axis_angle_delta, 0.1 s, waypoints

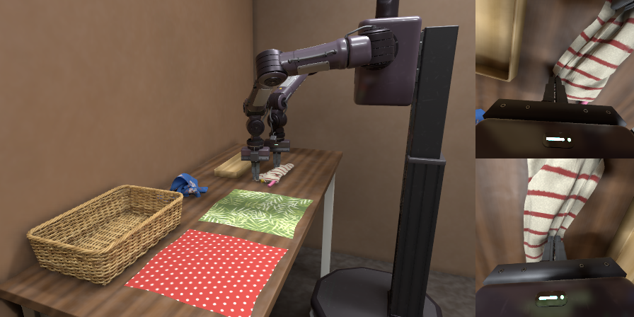R 448 -54 17, 0 1 -100, 98 21 0, 2. L 492 93 16, 0 0 -100, -97 -24 0, 2. Base. Camera 28 1334 489, 38 -88 -29, -92 -39 -3

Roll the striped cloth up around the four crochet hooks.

right position: 0.0 0.0 2.2; rotation: -0.73 0.57 -0.37 0.4; gripper: 0.3
left position: -0.3 0.1 2.2; rotation: 0.78 0.32 0.54 0.3; gripper: 0.3
base: 0.0 0.0 0.0
